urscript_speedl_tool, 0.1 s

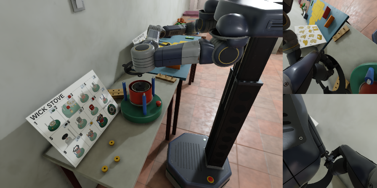R -54 460 1043, -27 95 -17, -95 -29 -8, 0, tips 15 40 123, 23 55 126, 7 55 125, -10 43 56, -22 42 51. L 18 461 952, -41 90 -13, -28 -26 -92, 3, tips 15 -40 124, 22 -57 124, 7 -58 126, -10 -42 58, -22 -41 53. Base. Camera 700, -3 59 80, 100 4 0

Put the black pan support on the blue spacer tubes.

speedl(in_tool([0.154, 0.022, -0.052, 0.03, 0.01, -0.08]), a=5) # right
rq_move(255) # right
set_thumb([0.000, 0.000, 0.000]) # right
set_index([0.000, 0.000, 0.000]) # right
set_middle([0.000, 0.000, 0.000]) # right
set_ring([0.000, 0.000, 0.000]) # right
set_little([0.000, 0.000, 0.000]) # right
speedl(in_tool([0.038, 0.147, -0.054, -0.01, 0.01, -0.05]), a=5) # left
rq_move(255) # left
set_thumb([0.009, -0.013, -0.011]) # left
set_index([0.001, 0.011, -0.013]) # left
set_middle([0.000, 0.000, 0.000]) # left
set_ring([0.000, 0.000, 0.000]) # left
set_little([0.000, 0.000, 0.000]) # left
set_base([0.000, 0.000, 0.00])
